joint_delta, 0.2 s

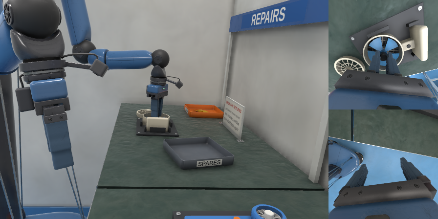R joints 34 8 103 5 -102 109, 450 -442 146, 17 -2 -98, 62 -78 12, 94. L joints 1 6 90 0 -96 164, 471 222 55, -1 1 -100, -27 -96 0, 21. Torso joints 777. Base. Camera 700 -825 335, -18 95 -24, 98 20 7

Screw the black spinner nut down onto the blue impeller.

L502500502504499263479 B500500500
